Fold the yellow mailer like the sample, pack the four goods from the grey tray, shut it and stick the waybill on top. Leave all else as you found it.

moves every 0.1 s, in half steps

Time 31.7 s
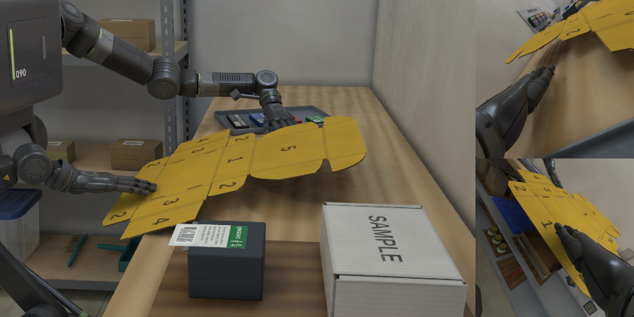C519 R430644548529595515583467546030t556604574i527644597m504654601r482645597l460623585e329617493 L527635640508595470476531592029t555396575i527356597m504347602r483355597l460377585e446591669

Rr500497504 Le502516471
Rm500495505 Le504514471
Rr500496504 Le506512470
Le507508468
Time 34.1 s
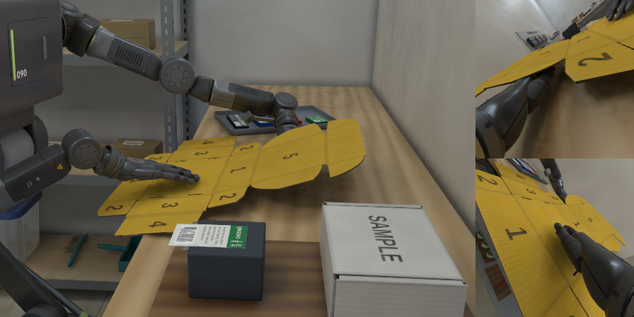C519 R455639551528595516583468546029t556604574i527644597m506651605r482645597l460623585e356624497 L532637595505588453490547588029t555396575i527356597m504347602r483355597l460377585e459582639

R497546499m498503496 L479452489480516499500e506482504
Rm498500499 L476450486478518499500t499499499
Ri500499500m498496503r500498503 L473450491487520498500
Ri500499501m498496504 L466448495496520499500
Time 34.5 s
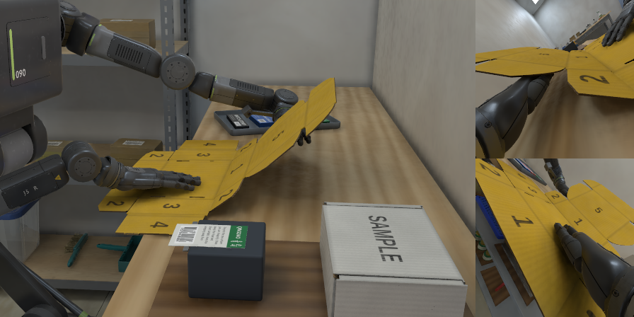C519 R455642551531594517582465546032t556604574i527646594m505656598r482647594l460623585e354624497 L528628593500582443500557582029t553396576i527356597m504347602r483355597l460377585e459581639

Ri500498503m498495504r501496505 L453454500503516501500t501499498
Rm498496502 L446456503504510501500
Ri500497504 L441464507506506500500t503499498e448578509
Ri500496505m498495504r501496505 L437468508506502500500t504500498e447570519
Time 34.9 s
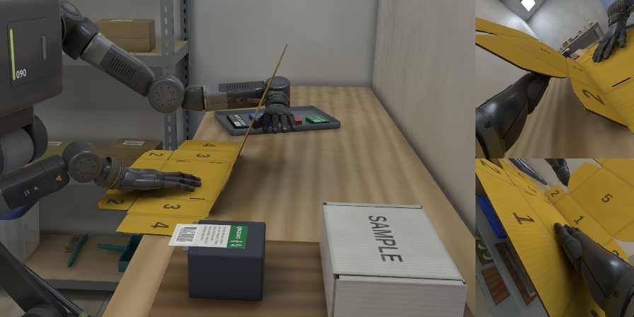C519 R455643551530594516582466546032t556604574i527646594m505656597r482647595l460623585e354624497 L519620593496584445506555584028t552395575i527356597m504347602r483355597l460377585e451596638

Ri500495505 L433476510506502500500t506501498
Rm498496506 L431482510506500500500t504501498e447558524
Rm498496506r501495505 L431492508506500500500t505501499e447552530
Rm498495506 L431500508506500500500t506502499
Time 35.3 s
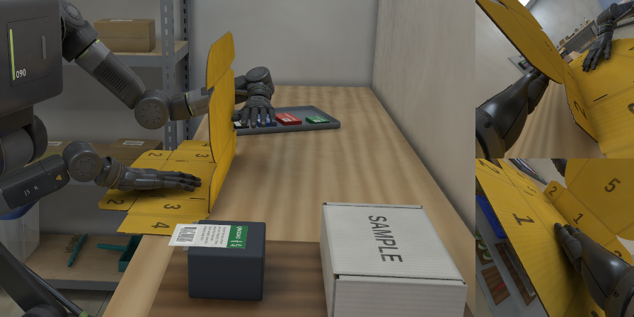C519 R455643551530594517582466546032t556604574i527645595m504655598r482647596l460623585e354624497 L506617595496586450506550586028t553395573i527356597m504347602r483355597l460377585e440608642

Rm498495506r501495505 L433508510506502500500t505502500
Rm498495506r500495506 L438514510506502500500t505502500e450536527
Ri500496505m498495507 L445518507506502498500e454528538
Ri500495505m498494507r501494506 L453520506504500499500t504502501
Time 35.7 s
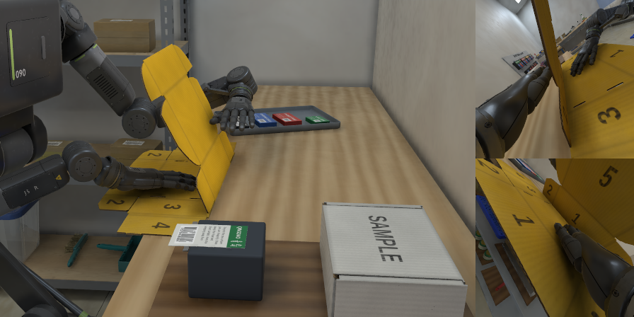C519 R455642551530594517582465546031t556604574i527645595m504655599r482646596l460623585e354624497 L494619597496588453507547588029t556396573i527356597m504347602r483355597l460377585e431615648

Rm498496505r501494506 L470514505
Ri500495505m498494507 L492504501
Ri500495506r501494506 L526488495498502501500
L554478491496502499500t502501500
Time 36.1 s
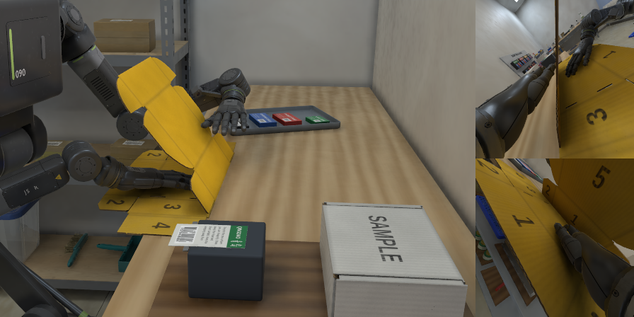C519 R455642551531594517582465546030t556604574i527644596m504655600r482645597l460623585e354624497 L492620598496589454507546588030t558397574i527356597m504347602r483355597l460377585e429616650

Rm498493507 L574476488494500500500t501501501
Rr501495506 L582482491492500501500t500500501
Rm498494507 L593498515494498500500
Rm498493508 L595512544
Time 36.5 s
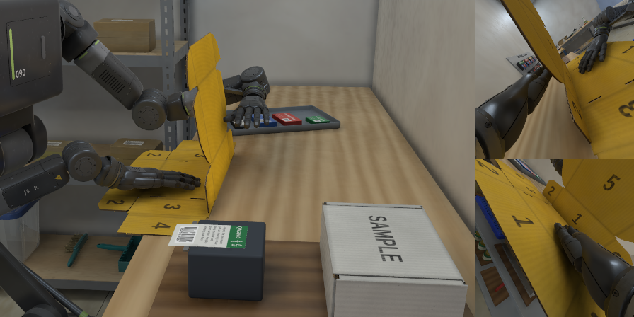C519 R455642551531594517582465546030t556604574i527643597m504654601r482645598l460623585e354624497 L507617597495586450506551586030t557397575i527356597m504347602r483355597l460377585e441606647

L561524580511492500500t499500500
L518528602526486501500t498499500
L486534618539480501500t497499500
L475532618542480499500t496498500
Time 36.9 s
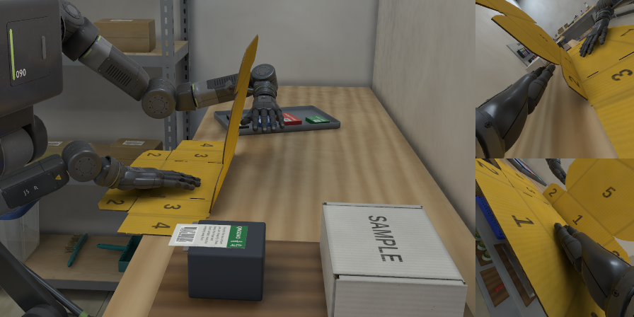C519 R456642551531593517581465546030t556604574i527643597m504654602r482644598l460623585e354624497 L513623615498592461499539592029t555396575i527356597m504347602r483355597l460377585e443602655

L472532617543482501500t500500499
Ri500496504m499493507 L474532616543482501500t502500500
L474534616544482503500t501500500
Rr501496504 L476534609541482502500t501500500
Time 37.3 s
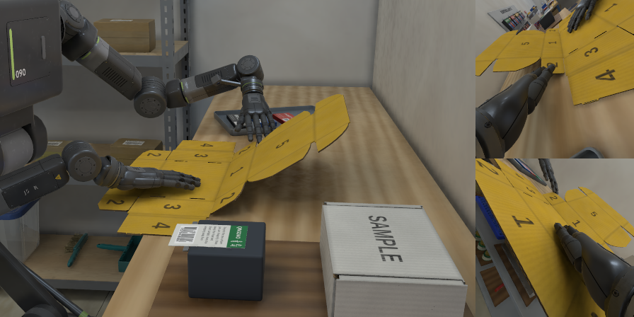C519 R456642551531594517582465546030t556604574i527643597m504654602r482644598l460623585e354624497 L508629638500599488487512598029t556396574i527356597m504347602r483355597l460377585e435604669

L484522572529488502500t499500500
Lt499500500
L501500502t501500500
Ri501496505m499493508 Lt501500500
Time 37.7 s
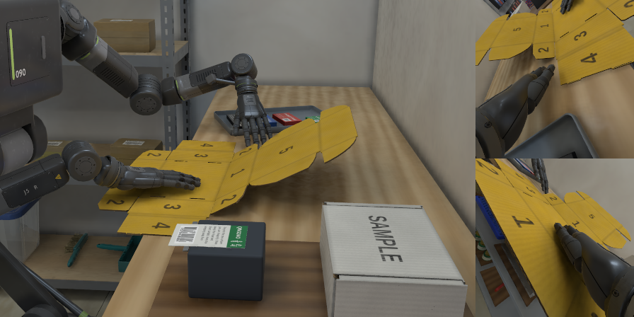C519 R455642551531594517582465546030t556604574i527643597m504654601r482644598l460623585e354624497 L506632648500600500482500598029t555396574i527356597m504347602r483355597l460377585e432604674

hold
Ri500497504 L501498497
Rr501497504 Lt501500500
Rm499493507
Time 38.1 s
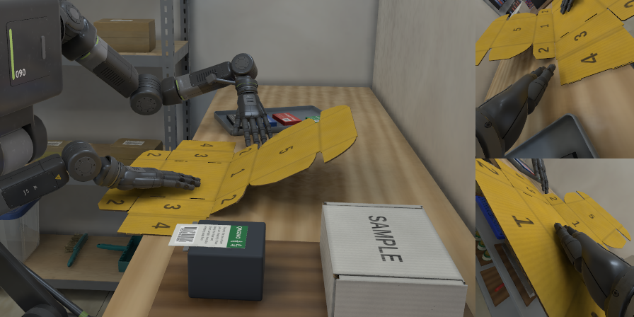C519 R455642551531594517582465546030t556604574i527644597m504654601r482645598l460623585e354624497 L506632648500600500482500598030t557396574i527356597m504347602r483355597l460377585e432603674

hold
Rr501497503 L503500497t499500500
Rm499492508r501496504
Lt498499500
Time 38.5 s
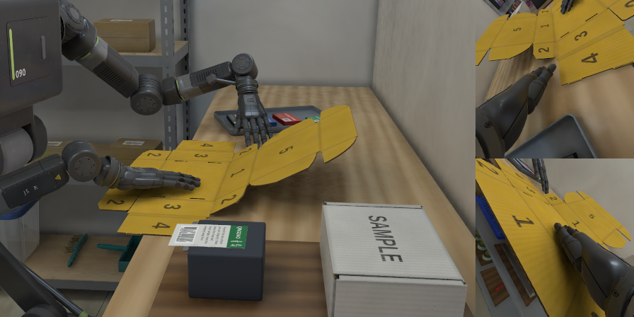C519 R455642551531594517582465546030t556604574i527644597m504654601r482645598l460623585e354624497 L506632648500600500482500598030t557397574i527356597m504347602r483355597l460377585e432603674

Rr501497503
Lt498499500
hold
Ri500496503m499492509 L505500483500504500500t501501500
L515500458500510500500t500501500
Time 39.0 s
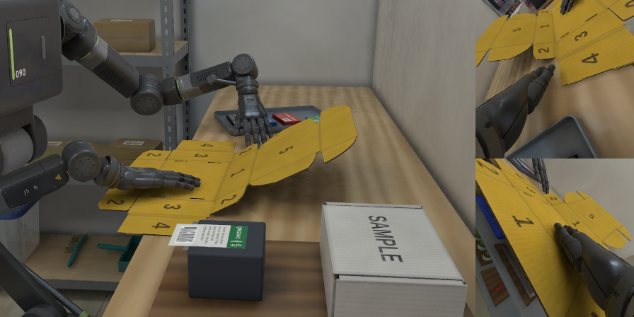C519 R455642551531594517582465546030t556604574i527643597m504654601r482645597l460623585e354624497 L507633646500600500483500599029t556396574i527356597m504347602r483355597l460377585e433603674

Ri500497503 L519498429499516498500t501500500
Ri500496504 L513494412498518494500
Ri500497503 L494484419495518481500
Ri500496504m499492508 L473470450487516460500t499500500e447546500
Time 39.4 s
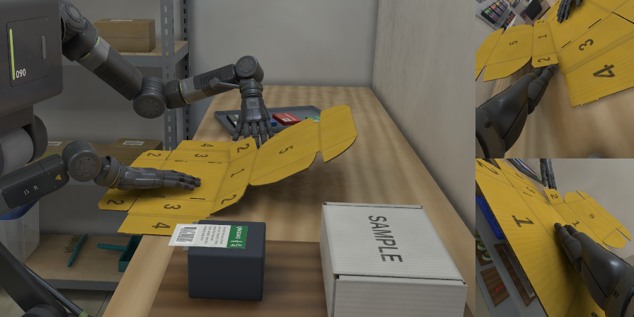C519 R456642551531594517582465546030t556604574i527643596m505654601r483645597l460623585e354624497 L508631632507600498494503600029t556396574i527357598m504347602r483355597l460377585e436604667

Ri500496505 L457456471481516443500
Rr500497504 L456448467480516439500
Rm498491509 L466456447484514450500
Ri500497504 L481478426487510471500i501499498
